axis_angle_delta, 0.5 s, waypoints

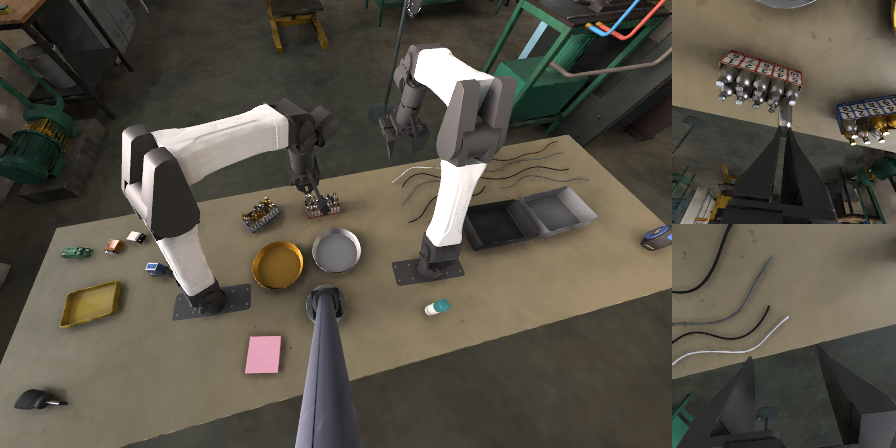R 397 -295 115, -2 2 -100, -1 100 2, 75. L 306 13 104, 33 7 -94, -16 99 1, 9. Camera -95 -10 627, 48 -7 -88, -15 -99 0

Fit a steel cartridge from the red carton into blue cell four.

left position: -0.5 4.1 5.0; rotation: 0.05 -0.01 1.00 5.0; gripper: 0.0
